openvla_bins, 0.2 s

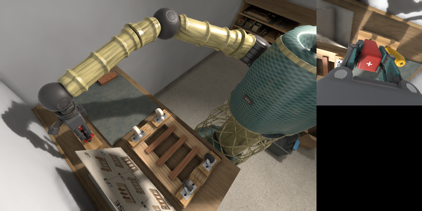R -326 107 630, -9 58 81, -71 -61 36, 42. Base. Camera 1652, 8 -57 -81

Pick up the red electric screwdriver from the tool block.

128 124 123 128 128 128 3 128 128 128
